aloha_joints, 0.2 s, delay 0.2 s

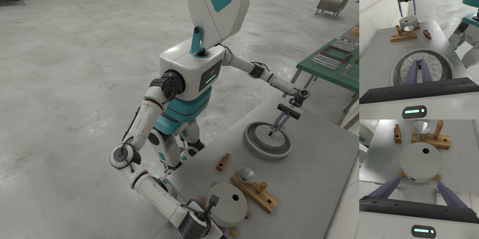R joints 24 68 -20 77 -76 86 -82, 450 -424 842, 14 56 -82, 97 -24 0, 128. L joints 62 42 -61 52 -56 92 -98, 521 212 873, -17 -81 -55, -98 21 0, 13. Torso joints 334. Base. Camera 435 -739 1599, -36 62 -69, 82 57 8
[1.077, 0.733, -1.061, 0.915, -0.979, 1.604, -1.704, 0.10, 0.423, 1.186, -0.349, 1.348, -1.327, 1.496, -1.427, 1.00, 0.334, 0.000, 0.000, 0.000]

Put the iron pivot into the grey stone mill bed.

[1.055, 0.708, -1.066, 0.866, -0.987, 1.600, -1.749, 0.00, 0.423, 1.186, -0.349, 1.348, -1.327, 1.496, -1.427, 1.00, 0.334, 0.000, 0.000, 0.000]
